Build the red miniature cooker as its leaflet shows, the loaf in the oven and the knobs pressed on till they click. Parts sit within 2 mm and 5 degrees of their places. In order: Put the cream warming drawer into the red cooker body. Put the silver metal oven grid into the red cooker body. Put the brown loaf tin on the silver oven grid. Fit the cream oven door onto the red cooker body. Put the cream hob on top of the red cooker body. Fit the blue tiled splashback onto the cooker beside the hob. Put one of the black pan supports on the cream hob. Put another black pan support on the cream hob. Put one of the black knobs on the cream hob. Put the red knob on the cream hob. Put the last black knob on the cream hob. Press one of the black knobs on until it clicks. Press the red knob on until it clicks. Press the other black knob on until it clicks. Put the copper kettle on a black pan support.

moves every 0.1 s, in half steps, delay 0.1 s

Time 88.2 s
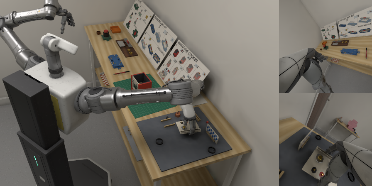C539 R579774512500600500518500402090t510499635i526606636m507606636r489546561e549680469 L390693649500600500469500405104t509510633i525388635m506387635r489387631e299677617

R496496500t498515501
R487486511500496500500t498515501
R478472527500490500500t498515501
R462458546500482500500t498515501
R450448561500472500500t498515501e496472533
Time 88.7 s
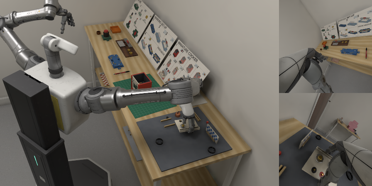C539 R576772515500600500522500402090t510499635i526606636m507606636r489547560e549679470 L390693649500600500469500405104t509510633i525388635m506387635r489387631e299677617

R443446571500464500500t498515501
R441448574500458500500t498515501
R442452571498452501500t498515501
R443456571498450501500t497515501
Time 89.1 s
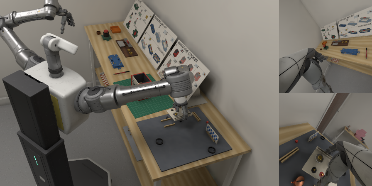C539 R565761530500600501546500411090t510499635i526606636m507606636r489547560e548672476 L390693649500600500469500405104t509510633i525388635m506387635r489387631e299677617

R443460571500448500500t497515501
R443462569501446502500t497515501e488470544
R443464569501446502500t497515500
R443468569501446502500t497515500
